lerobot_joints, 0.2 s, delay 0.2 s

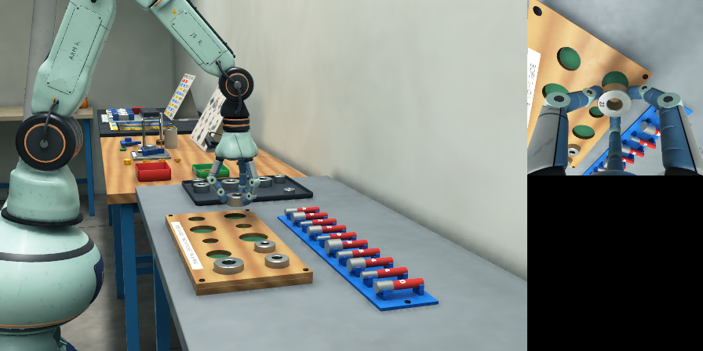R joints 8 7 124 1 41 -9, 357 -51 56, 0 -1 -100, 100 0 0, 42, tips 0 -29 146, 24 14 145, -26 15 146. Torso joints 243. Base. Camera 53 -1337 380, 27 94 -20, 96 -27 0
{"j1.pos": 7.7, "j2.pos": 6.5, "j3.pos": 123.5, "j4.pos": 1.5, "j5.pos": 40.6, "j6.pos": -9.0, "grip.pos": 29, "thumb_x.pos": 0.0, "thumb_y.pos": -29.0, "thumb_z.pos": 145.7, "index_x.pos": 24.3, "index_y.pos": 14.0, "index_z.pos": 145.0, "middle_x.pos": -25.6, "middle_y.pos": 14.8, "middle_z.pos": 145.7, "t1.pos": 242.9, "forward.pos": 0.0, "left.pos": 0.0, "turn_left.pos": 0.0}

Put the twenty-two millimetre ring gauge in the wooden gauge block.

{"j1.pos": 7.0, "j2.pos": 7.4, "j3.pos": 124.6, "j4.pos": 1.3, "j5.pos": 38.6, "j6.pos": -8.1, "grip.pos": 19, "thumb_x.pos": 0.0, "thumb_y.pos": -5.9, "thumb_z.pos": 135.6, "index_x.pos": -1.5, "index_y.pos": -1.0, "index_z.pos": 131.0, "middle_x.pos": 1.7, "middle_y.pos": -3.8, "middle_z.pos": 129.7, "t1.pos": 243.0, "forward.pos": 0.0, "left.pos": 0.0, "turn_left.pos": 0.0}
